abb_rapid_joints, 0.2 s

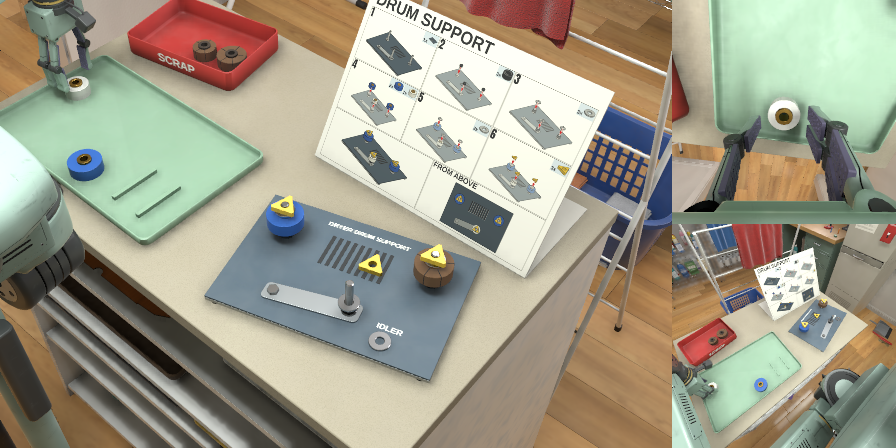R joints -98 105 76 96 73 102 80, 564 372 56, 0 0 -100, -99 -15 0, 59. Torso joints 578. Base. Camera -75 -801 980, 52 44 -73, 65 -76 0
MoveAbsJ [-97.8,105.1,76.1,95.6,73.3,101.8,80.0], vmax, fine, tool0;
g_MoveTo 58.8;
Set_torso [577.7];
Set_base [0.0,0.0,0.0];

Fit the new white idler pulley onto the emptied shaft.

MoveAbsJ [-98.2,103.0,77.5,97.5,75.2,100.3,82.7], vmax, fine, tool0;
g_MoveTo 56.2;
Set_base [-0.2,-0.1,0.0];
